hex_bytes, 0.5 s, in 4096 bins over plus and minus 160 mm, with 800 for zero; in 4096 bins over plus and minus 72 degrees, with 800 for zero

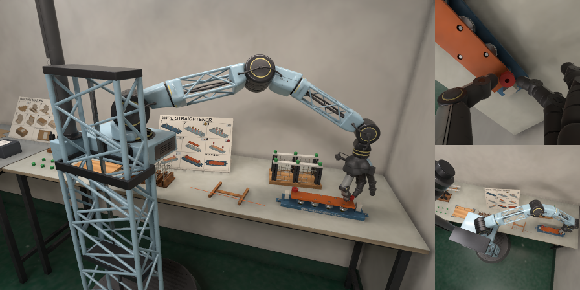R 569 575 946, 0 100 0, 87 0 49, 31, tips 0 -29 176, 30 98 175, 0 26 177, -30 98 175. Base. Camera 653, 1 36 93, 100 -2 0

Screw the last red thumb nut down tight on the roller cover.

7FD7FB7D48027FC2BBC7B8008008008008EE75C80081680A8008ED757800800800
